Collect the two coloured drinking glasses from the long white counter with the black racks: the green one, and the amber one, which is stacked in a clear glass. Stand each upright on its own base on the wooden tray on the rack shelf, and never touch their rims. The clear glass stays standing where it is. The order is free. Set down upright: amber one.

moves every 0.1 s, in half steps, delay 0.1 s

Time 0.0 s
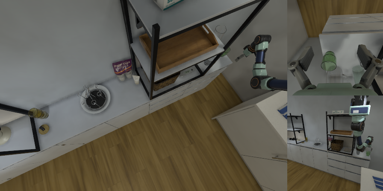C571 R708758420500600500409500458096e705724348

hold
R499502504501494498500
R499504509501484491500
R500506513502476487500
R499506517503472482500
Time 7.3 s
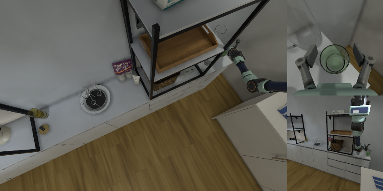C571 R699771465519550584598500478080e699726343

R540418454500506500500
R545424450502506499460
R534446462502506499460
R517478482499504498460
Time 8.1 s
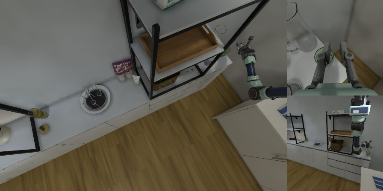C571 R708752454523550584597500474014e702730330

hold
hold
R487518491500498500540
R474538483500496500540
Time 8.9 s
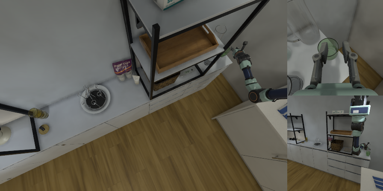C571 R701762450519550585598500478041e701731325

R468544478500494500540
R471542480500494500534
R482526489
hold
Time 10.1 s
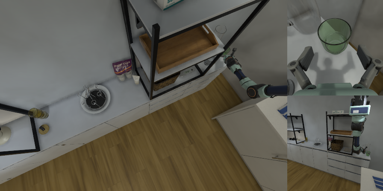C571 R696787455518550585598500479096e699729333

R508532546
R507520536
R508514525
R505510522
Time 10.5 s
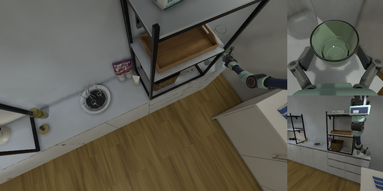C571 R698793464519549585598500478096e697722350

hold
R499502504
hold
hold
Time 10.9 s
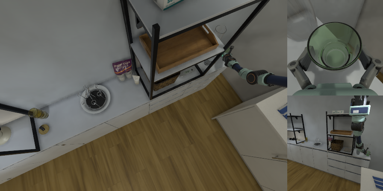C571 R698794466519550585598500478096e696719356

R500500500500500500460
R499500498500500500460
R500500500500500500460
R500502500498500501460
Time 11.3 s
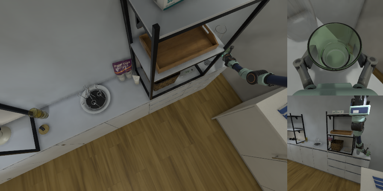C571 R698793466519550585598500478080e696719356

R500500500500500500490
R500500500500500500490
R500498500500500500490
R502486499
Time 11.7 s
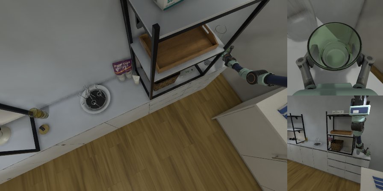C571 R698793466519550584598500478079e696719356

R502466499
R501442502
R500422500
R505406494
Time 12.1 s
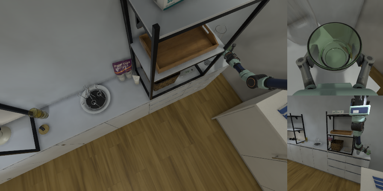C571 R699784466519550584598500478079e697723350

R512398486
R527400471502502499500
R542408454502506499500
R551418442
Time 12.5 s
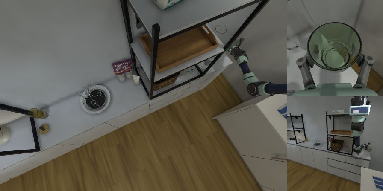C571 R702763461519550584597500477079e700728338

R555422441502506499500
R558424443500508500500
R557424441499508498500
R549436449501508498500
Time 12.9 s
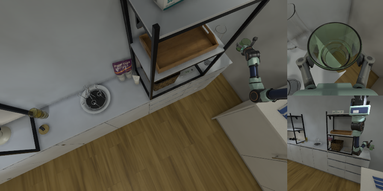C571 R714746448522551583597501474079e703731325

R541448458
R526470477500504500500
hold
hold
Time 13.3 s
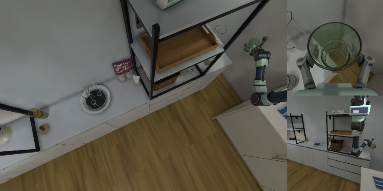C571 R720738440525550583596500471079e704732319

hold
hold
hold
B499502500
B497507500
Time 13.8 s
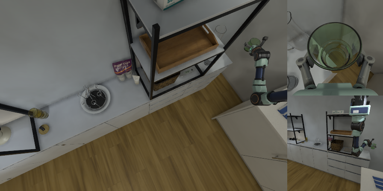C571 R721738440525550583596500471079e704732319

B495515500
B492524500
B488532500
B485538500
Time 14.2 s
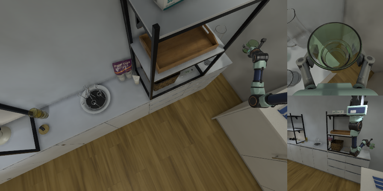C571 R715738435525550583596500471079e699732315

B483546500
B482551500
B480555500
B478559501
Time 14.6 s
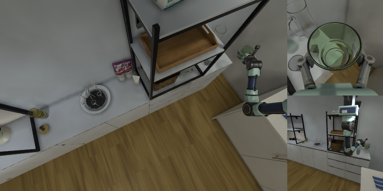C571 R700738419525550583596500471079e685732301

B477562501
B476566500
B476567500
B475567500
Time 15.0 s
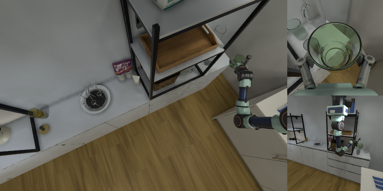C571 R679738398525550583596500471079e665732280

B476565500
B477562500
B478559500
B479557500
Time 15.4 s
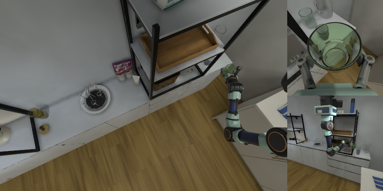C571 R658738377525550583596500471079e644732259

B481552500
B484545500
B486539500
B488533501
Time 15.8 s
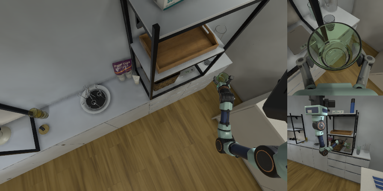C571 R641738361525550583596500471079e627732242

B490526501
B493517500
B497509500
hold
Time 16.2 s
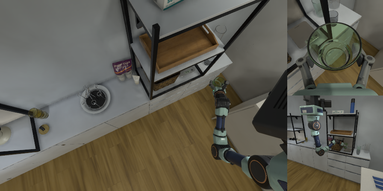C571 R634738353525550583596500471079e618732233

hold
hold
hold
hold
R486472510
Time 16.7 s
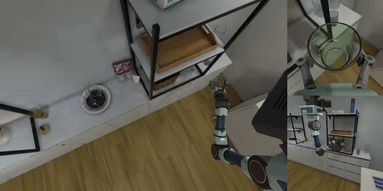C571 R634738353525550583596500471079e617732232

R474442523
R464422534
R459410536
R457406538
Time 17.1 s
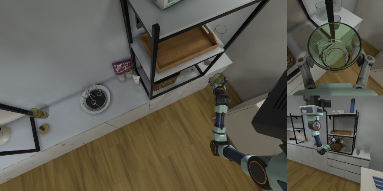C571 R629727357525550583596500471079e616731240

R457406538
R457406538
R457406536
R455404539
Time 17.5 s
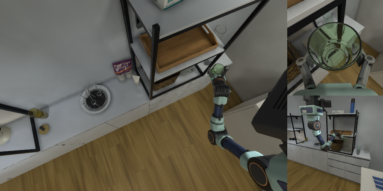C571 R619707365525550583596500471079e612725257

R456408541
R453410546
R451416551
R449428560500498500500
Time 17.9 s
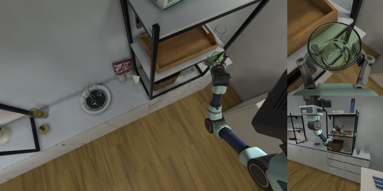C571 R609687374525550583596500471079e606714275

R445436571502496499500
R444452582502494501500
R443472587501492502500
R447488592500492500500
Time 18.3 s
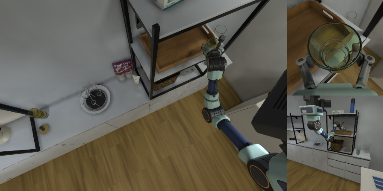C571 R598673389524550583596500472079e598699289

R447502594502492499500
R449516591502492501500
R451528584502492501500
R465546563
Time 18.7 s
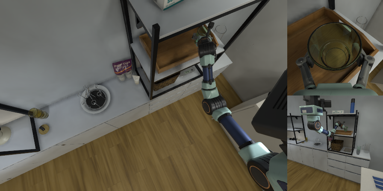C571 R586673410520551584597500477079e594683298

R478560538501494502500
R491554517
R496540507
R501528502
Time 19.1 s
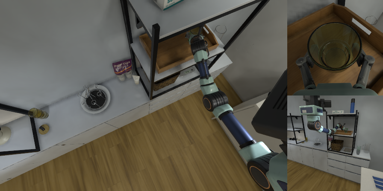C571 R580684420517550585598500481079e592677300

R501520502
R501510502
R500508500500500500500
hold
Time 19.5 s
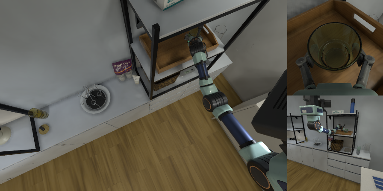C571 R580687420517550585598500480079e593678300

hold
R502508499500500500517
hold
hold
hold
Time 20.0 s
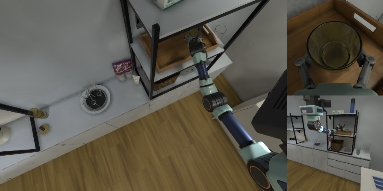C571 R581688420517550585598500480086e593678300

hold
hold
R496492487
R490478461
R486468433
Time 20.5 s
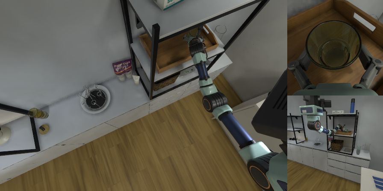C571 R580687419517550585598500480096e593680299

R485464417
R487472404500500500500
R488488399498498501500
R489502395498498501500
